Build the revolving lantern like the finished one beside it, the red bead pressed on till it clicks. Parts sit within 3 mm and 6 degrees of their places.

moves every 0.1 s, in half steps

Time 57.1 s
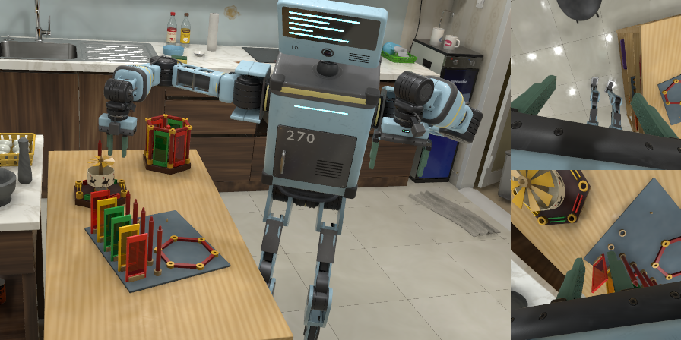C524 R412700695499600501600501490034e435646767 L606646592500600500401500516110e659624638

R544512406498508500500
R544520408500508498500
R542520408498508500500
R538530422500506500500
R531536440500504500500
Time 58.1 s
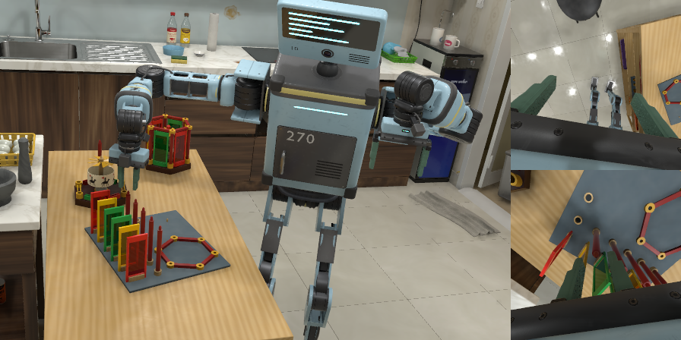C524 R425712666499600500598501482034e429649741 L606646592500600500401500516110e659625638

hold
R500500500
R500506500
R500518498498502500500
R500532498
R500540500
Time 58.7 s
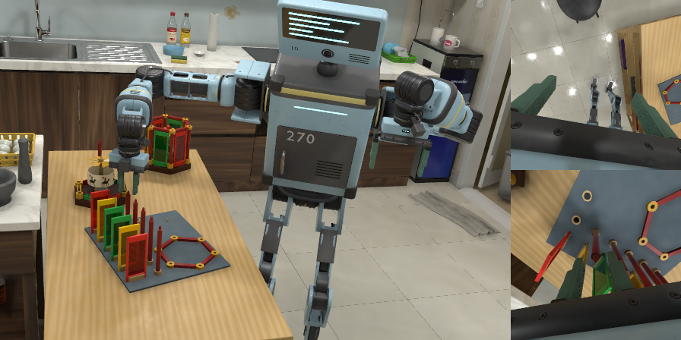C524 R425717665499600499598501482034e429649741 L606646592500600500401500516110e659625638

R500544500
R500542500
R500538500
R500530500
R500518500
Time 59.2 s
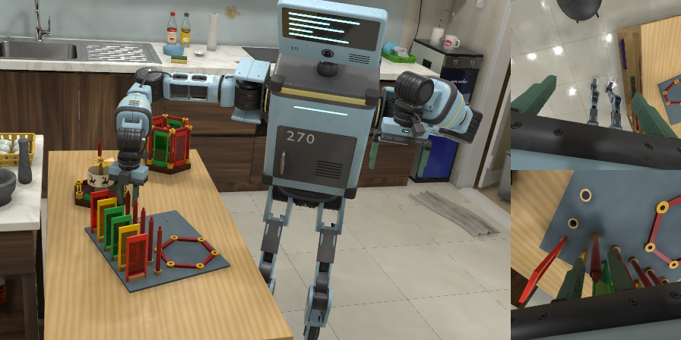C524 R425727665499600499598501482034e429650739 L606646592500600500401500516110e659625638

hold
R500502500
R500500500500500500473
hold
hold
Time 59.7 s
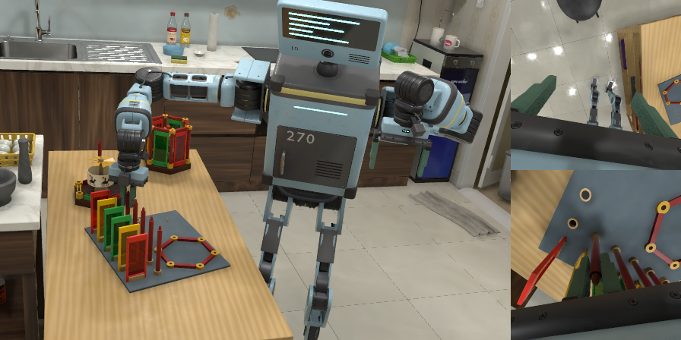C524 R425727665499600499598501482013e429651739 L606646592500600500401500516110e659625638

hold
hold
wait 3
R500486500
R500470500
R496456506
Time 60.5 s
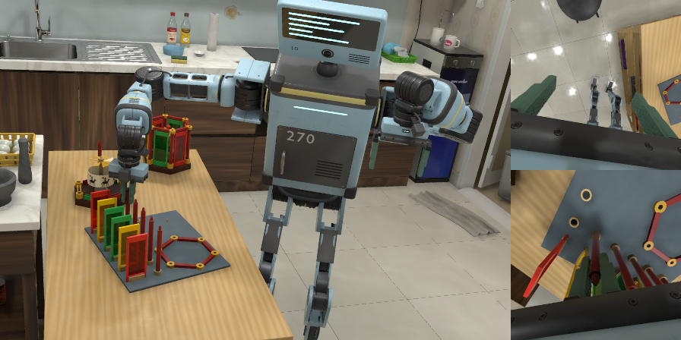C524 R425723665499600499598501482013e429650739 L606646592500600500401500516110e659625638

R489446515
R472438535
R457434556
R447436567
R443442573e511496562
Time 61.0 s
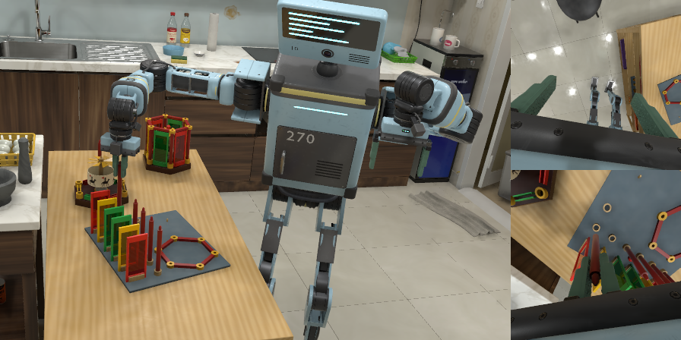C524 R415706679499600499598501482013e430646752 L606646592500600500401500516110e659625638

R439448575
R439452575
R440458579
R438458579
R436464581
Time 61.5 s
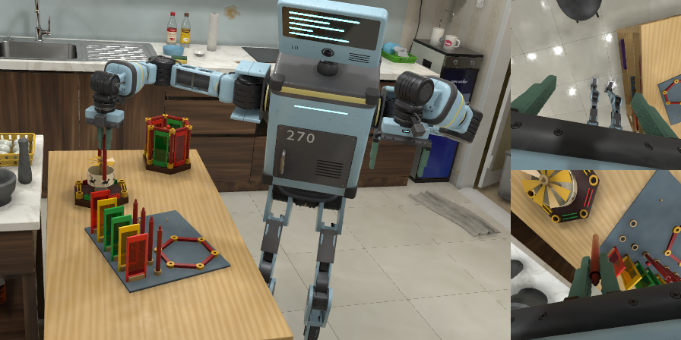C524 R399694700500600499598500482013e435645766 L606646592500600500401500516110e659624638

R434468581e513502531
R434474583e511504526
R434480583e509500520
R432488585e507498514
R432500583e502498506
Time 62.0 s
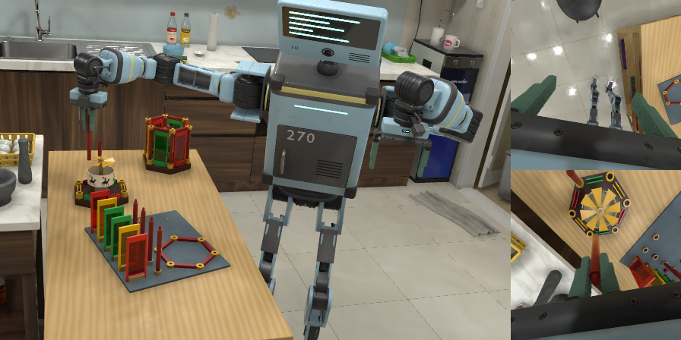C524 R381689723500600499598499481013e438645772 L606646592500600500401500516110e659624638

R436520579e500500502
R443544573e498504500
R458572552e498510498
R475590529e500514498
R490588510e498516496
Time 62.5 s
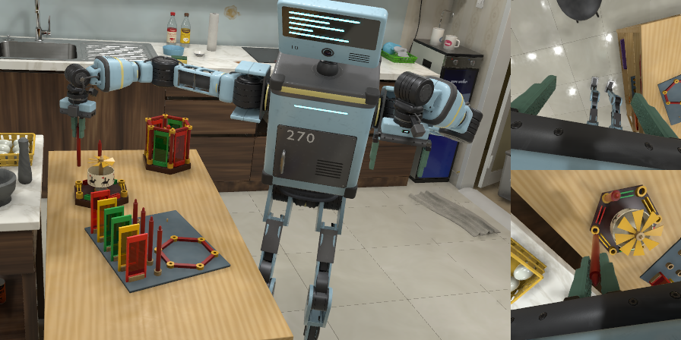C524 R370706737500600500598499481013e437647772 L606647592500600500401500516110e659624638

R498574500e496516494
R500554498
R500536500
R500518500
R502506500
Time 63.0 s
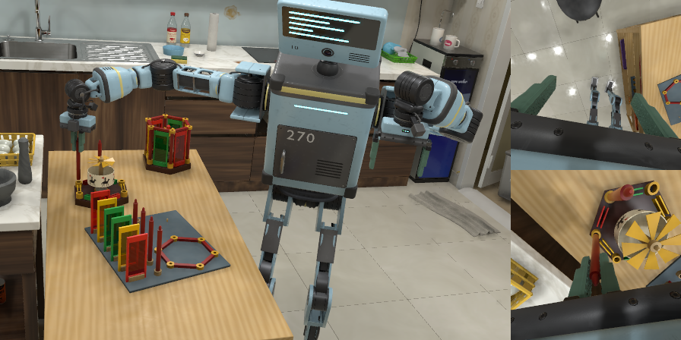C524 R369717737500600499598500482013e437650771 L606646592500600500401500516110e659624638

hold
hold
R500500500
R500504498
R500508498
R500510498
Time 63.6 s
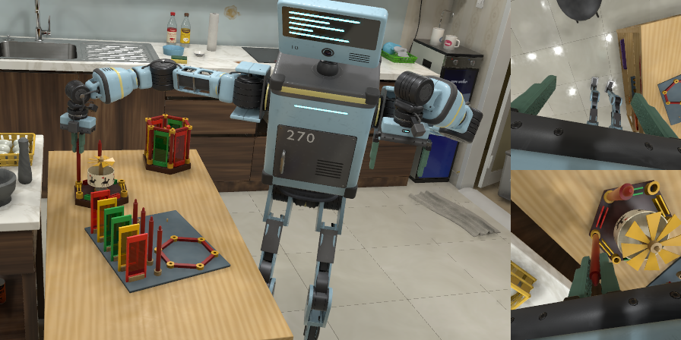C524 R370718737500600499598500481013e437650771 L606646592500600500401500516110e659624638

R500508498
R500506500
R500508500
R500510500
R500512500
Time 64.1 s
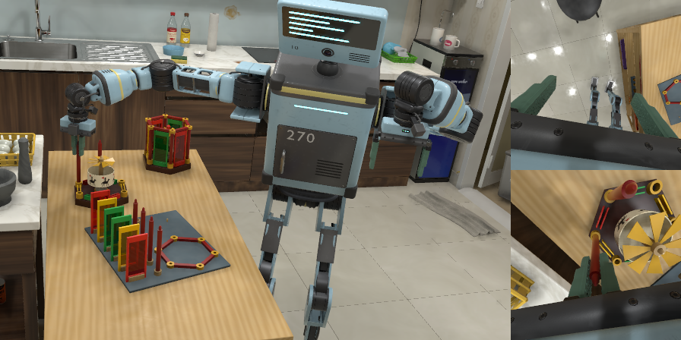C524 R370720737500600499598500482013e437650770 L606646592500600500401500516110e659624638

R500512500
R500510500
R500510500
R500512500
R500508500
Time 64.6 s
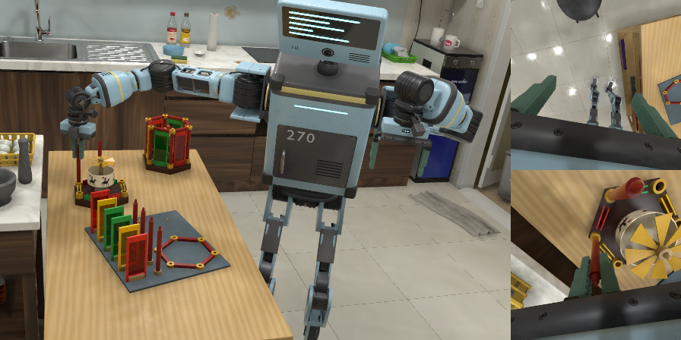C524 R370724737500600499598500482013e436651770 L606646592500600500401500516110e659624638

hold
hold
R500500500500500500517
hold
hold
hold
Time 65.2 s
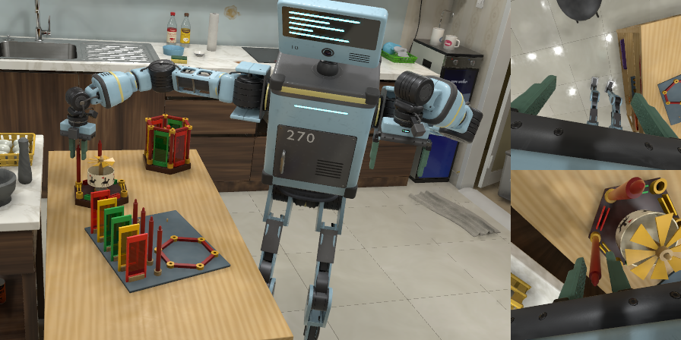C524 R370724737500600499598500482030e436651770 L606646592500600500401500516110e659624638

R500496500
R500484500
R500468500
R500446500
R502432500e502494510
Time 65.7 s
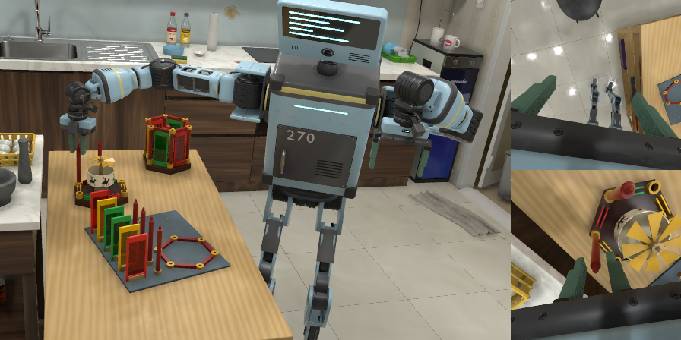C524 R370716736500600499598500482030e437649771 L606646592500600500401500516110e659624638

R506438496
R511450485
R528460463
R545466440502500500504
R557474427
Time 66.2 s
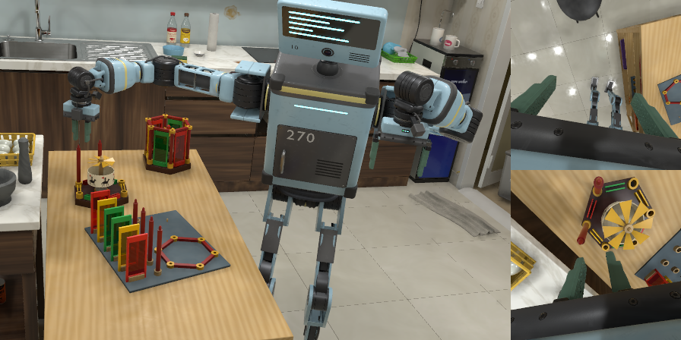C524 R375703729500600500598500482034e438647773 L606646592500600500401500516110e659624638

R560482421e498502494
R562488419e493506486
R562492419
R562494419
R564496419
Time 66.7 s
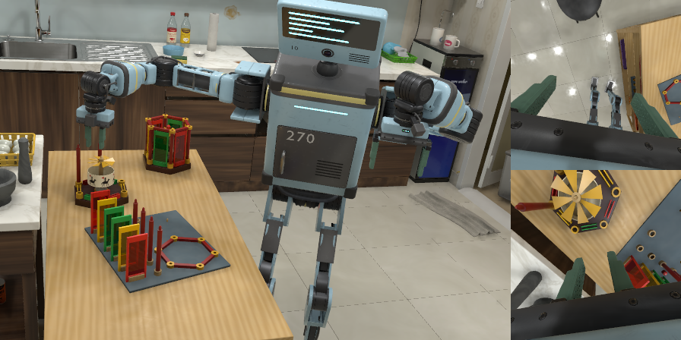C524 R392699707499600500598501481034e436647770 L606646592500600500401500516110e659624638

R564498419
R562500419
R562504419
R562504419
R562506419
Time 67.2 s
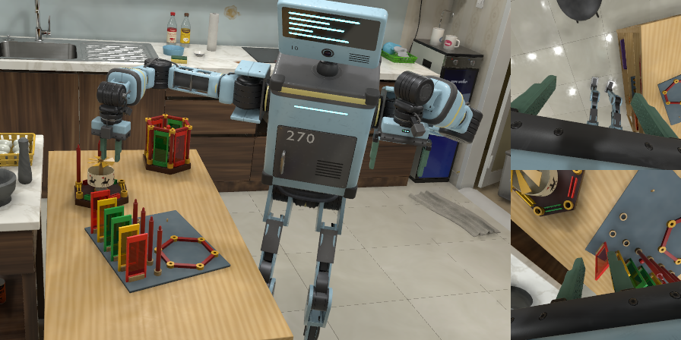C524 R409699685499600500598501481034e432646758 L606646592500600500401500516110e659624638

R562508419
R562512419
R562516421
R560520423
R557526425
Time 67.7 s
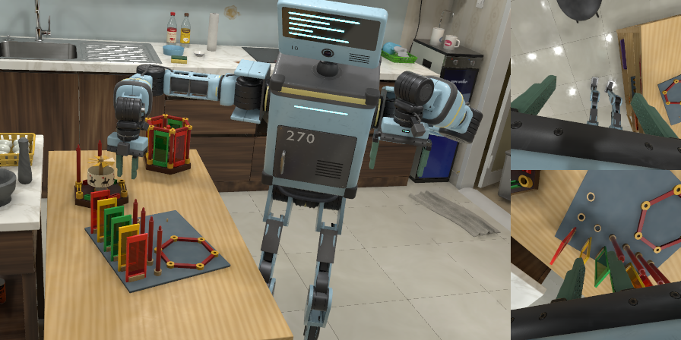C524 R426703663499600500598501482034e429648739 L606646592500600500401500516110e659624638

R545532440e499502440
R532536456
R517530477
R506528496
R500514500
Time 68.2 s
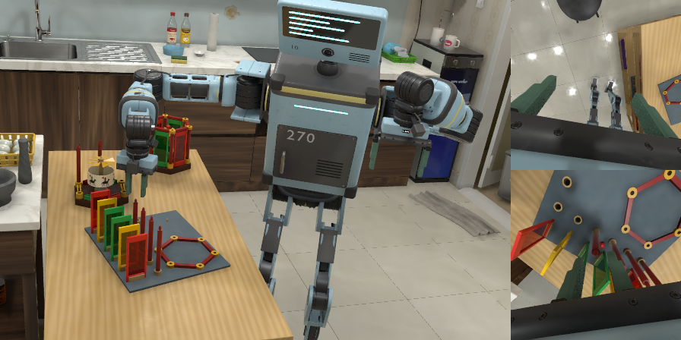C524 R433711653499600500598501481034e429649729 L606646592500600500401500516110e659624638

hold
hold
R500502500
R500512500
R500524500498498500500
R500534500
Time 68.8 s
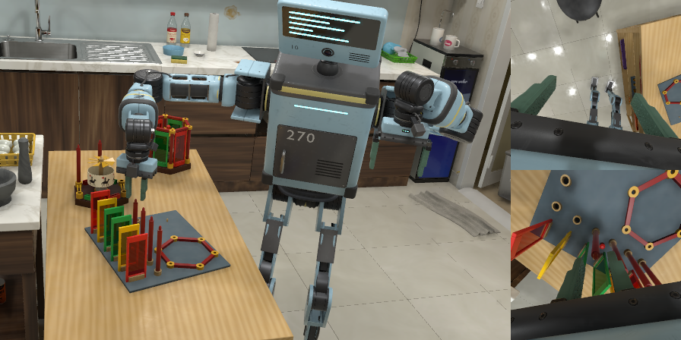C524 R433714653499600500598501482034e429649729 L606646592500600500401500516110e659624638

R500540500500500500500
R500544500
R500544500
R498534500
R500524500
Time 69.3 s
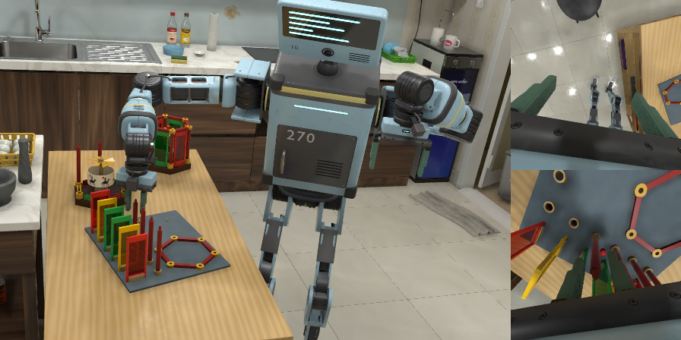C524 R433725653499600499598501482034e430652727 L606646592500600500401500516110e659624638

R500514500
hold
hold
R500500500500500500474
hold
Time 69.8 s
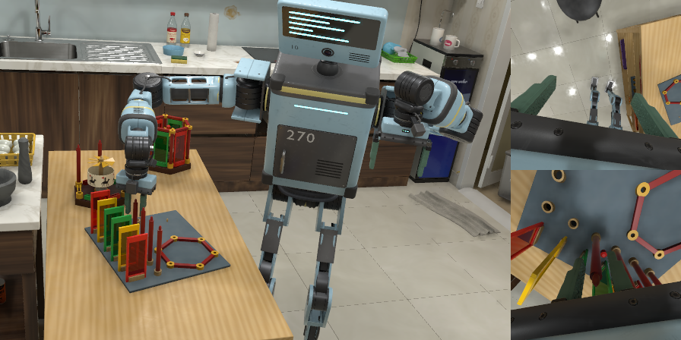C524 R433727653499600499598501482026e430652727 L606646592500600500401500516110e659624638

hold
hold
hold
hold
R500500500500500500494
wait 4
R500486498
R500472500
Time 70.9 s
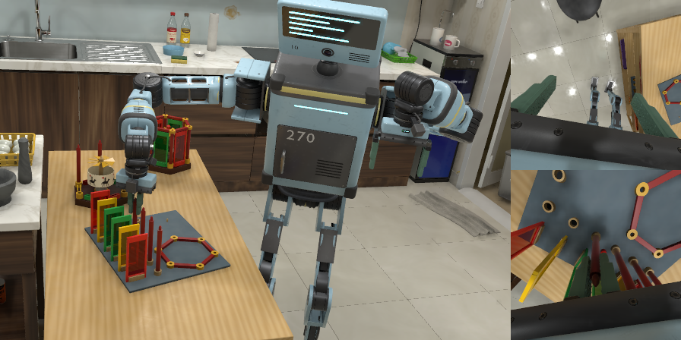C524 R433725653499600499598501482013e430652727 L606646592500600500401500516110e659624638

R498460506
R497454516
R488454545500496500500
R479458573500494500500
R472464591500492498500
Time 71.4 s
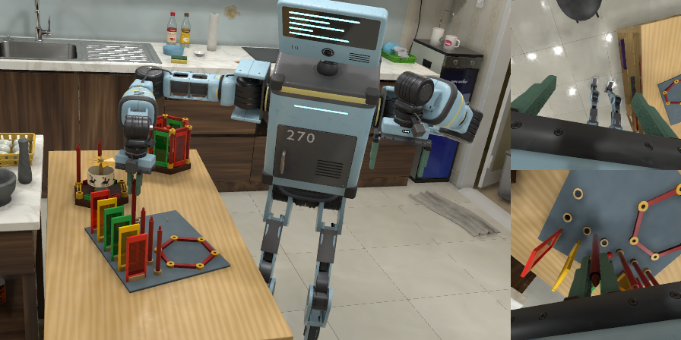C524 R430714665499600499599501485013e429649738 L606646592500600500401500516110e659624638

R471470597500492498500
R471478599502492500500e515494597
R471484601502492500500
R471486601502492500500
R471488601502492500500
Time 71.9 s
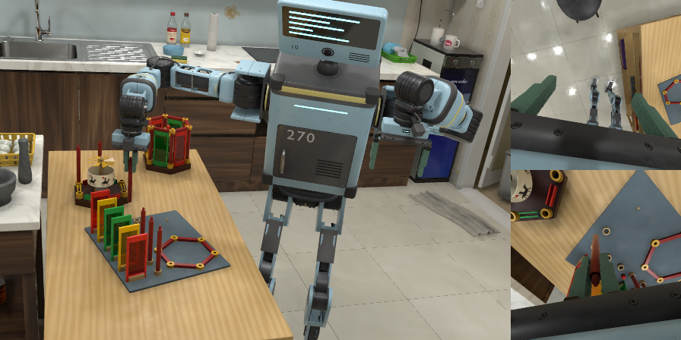C524 R422709692499600500600501493013e434646765 L606646592500600500401500516110e659624638

R471490601500492500500
R469494602500492500500e544496582
R469496602500492500500e545498572
R469498602502492500500e547496568
R469500602502492500500e549494562
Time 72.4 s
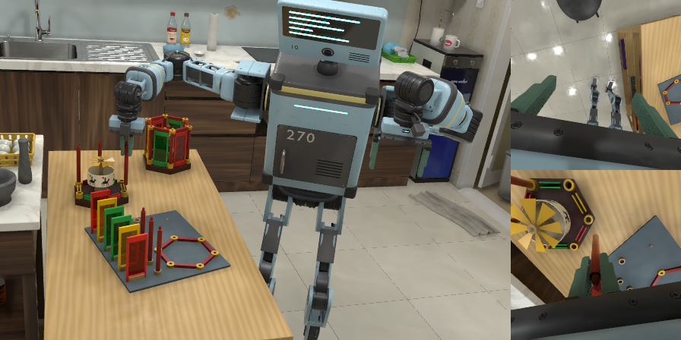C524 R415707717500600500600500500013e446644787 L606646592500600500401500516110e659624638

R471504599500492500500e549496556
R471510601500492500500e548498550
R471514597500494500500e542500540
R476526581502494500500e531504529
R483532559e521508519
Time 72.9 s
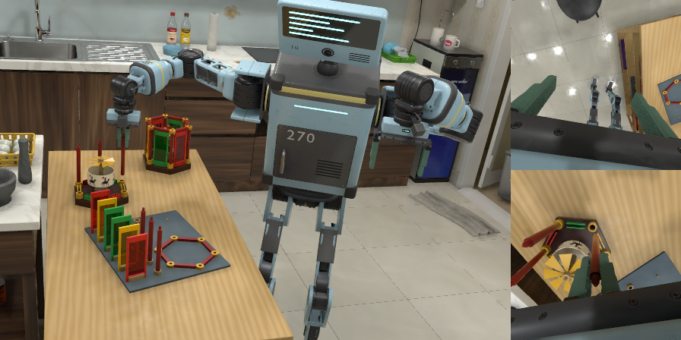C524 R407712745500600500600500507013e458644799 L606646592500600500401500516110e659624638

R490532533502496500500
R497528512
R500516500
hold
hold
R500500500
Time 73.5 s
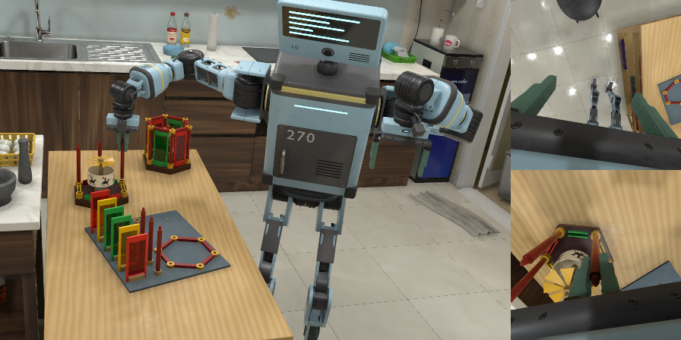C524 R406717748500600501600500508013e459645800 L606646592500600500401500516110e659624638

hold
R500504498498500500500
R500508496
R500508498498502502500
R500508500
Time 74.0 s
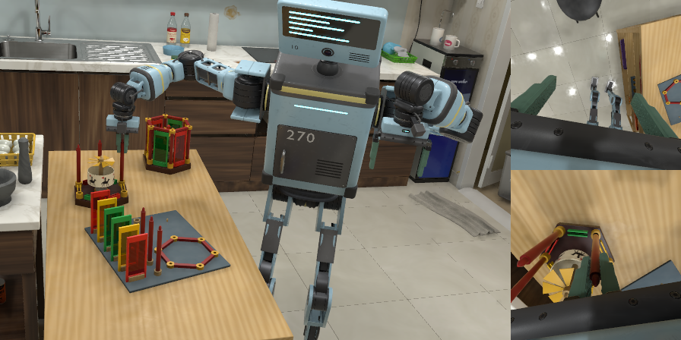C524 R406718747499600499600501508013e459646800 L606646592500600500401500516110e659624638

R500510502500500500500
R500512500
R500512500
R500510500
R500510500
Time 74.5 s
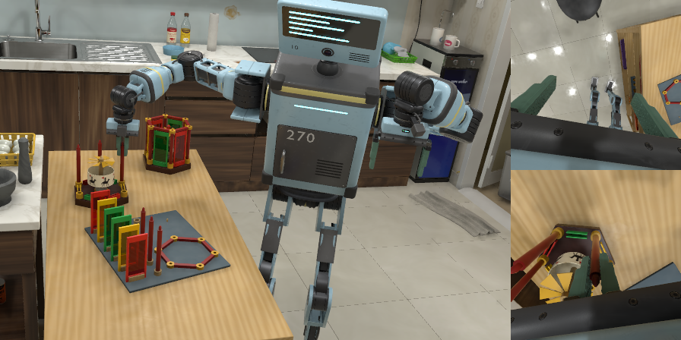C524 R406721747500600499600500508013e459647800 L606646592500600500401500516110e659624638

R500512500
R500512500
R500508500e500510500
R500504500
hold
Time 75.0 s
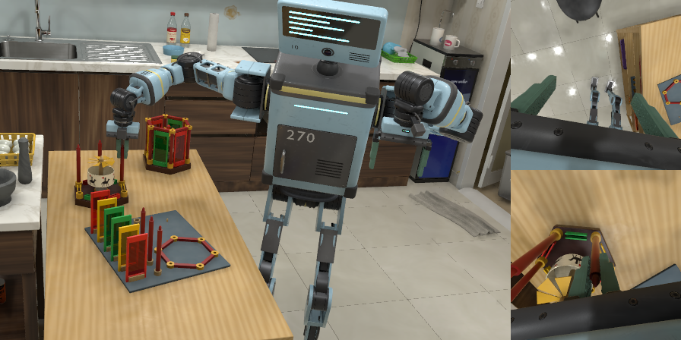C524 R406724747500600499600500508013e459648800 L606646592500600500401500516110e659624638

hold
hold
hold
hold
R500500500500500500517
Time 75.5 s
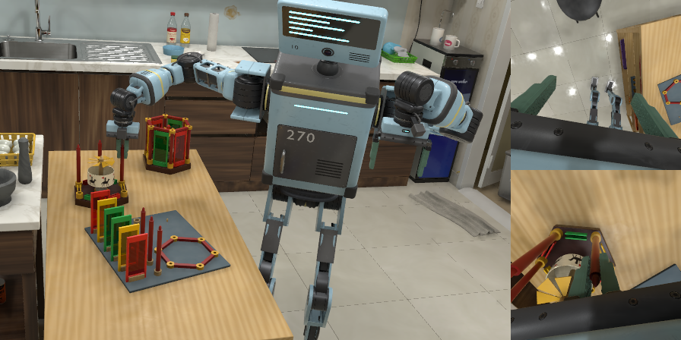C524 R406724747500600499600500508013e459648800 L606646592500600500401500516110e659624638

hold
hold
hold
hold
R500486500
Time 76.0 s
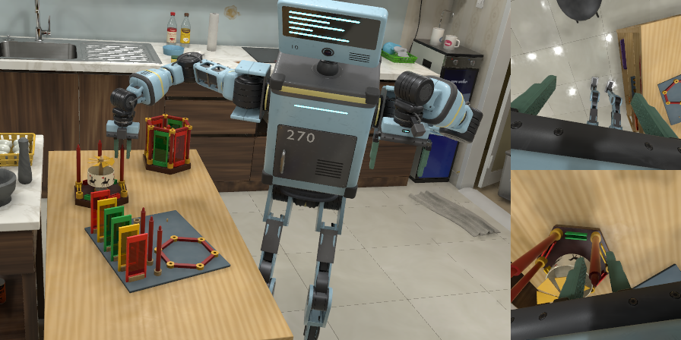C524 R406723747500600499600500508030e459648799 L606646592500600500401500516110e659624638

R500470500
R500448500
R500432500e508482506
R504434494e506486504
R505448484
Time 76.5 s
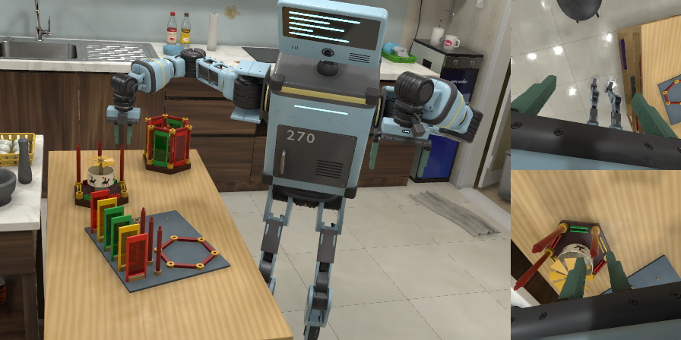C524 R407708746499600499600501508030e460644801 L606646592500600500401500516110e659624638

R514460457500504500500
R525466427500506500504
R530474407500506498500e460496464
R533482400500506498500e454504456
R533488398500508500500e452504450
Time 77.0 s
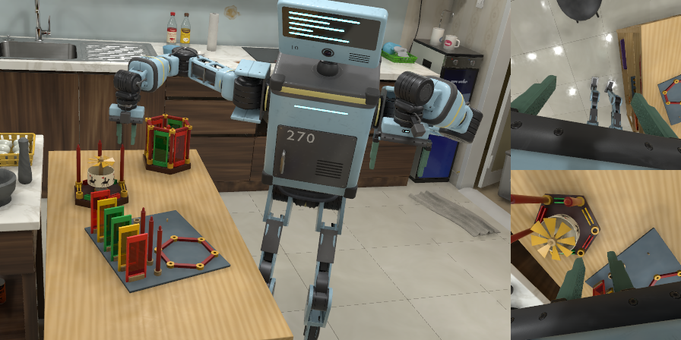C524 R414700725500600499600500502034e452642793 L606646592500600500401500516110e659624638

R533490400500508500500e451502444
R533494400500506500500e449504432
R533496398500506500500e451506428
R533498398500508500500e452508420
R535500398500508500500
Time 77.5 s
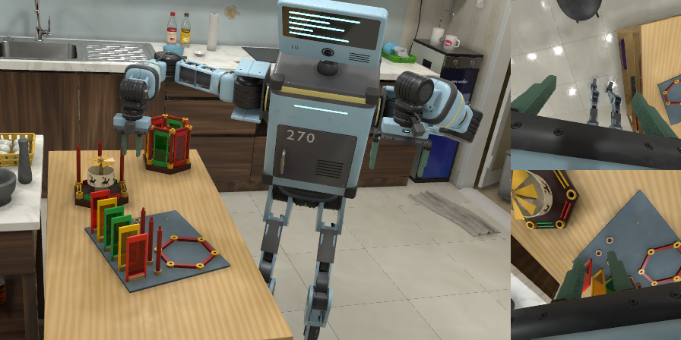C524 R423699697499600500600501495034e439643774 L606646592500600500401500516110e659624638

R535502398500506500500
R535504398500506500500
R533506400500508500500
R533508400498508500500
R533510400498506500500
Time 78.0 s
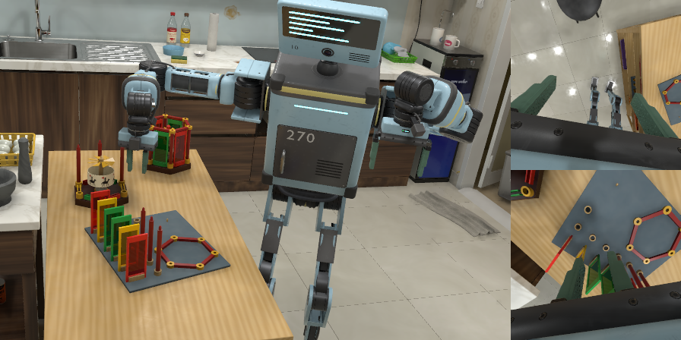C524 R432700669499600500599501489034e430646748 L606646592500600500401500516110e659624638

R533512400500506500500
R533518400500508500500
R533524402498508500500
R528530417498506500500e510514415
R521534437500504500500e511508435
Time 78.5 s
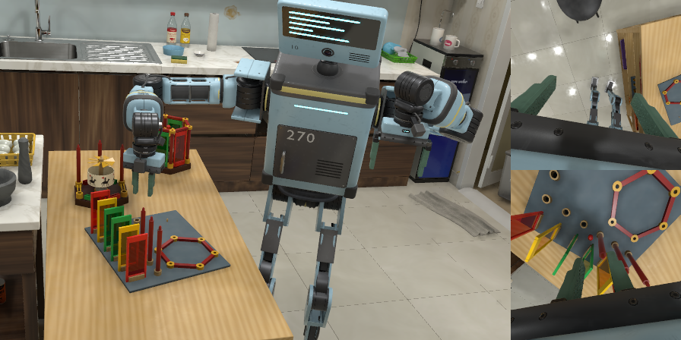C524 R439706646499600500599501483034e430651722 L606646592500600500401500516110e659624638

R510532463
R503530486
R500520498
hold
hold
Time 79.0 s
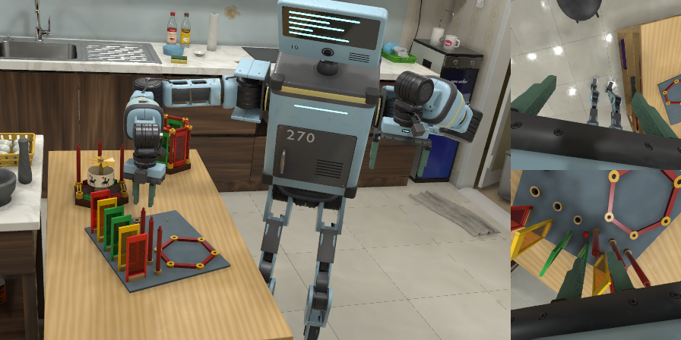C524 R441712641499600500598501482034e431652716 L606646592500600500401500516110e659624638

R500512500498500500500
R500526500
R500536500
R500540498
R500542500
